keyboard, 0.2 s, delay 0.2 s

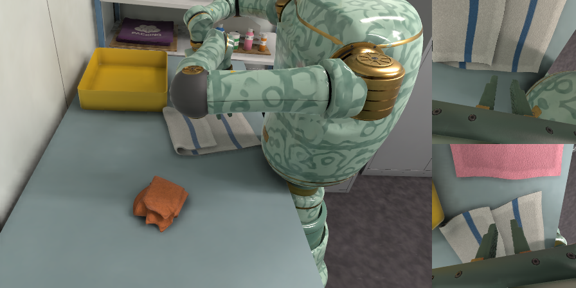R 20 506 1037, 20 98 6, 94 -21 26, 24. L 78 504 830, 20 98 5, 94 -20 27, 24. Base. Camera 1431, 6 60 80, 99 -11 0

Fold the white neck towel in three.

B -13 -4 0.0
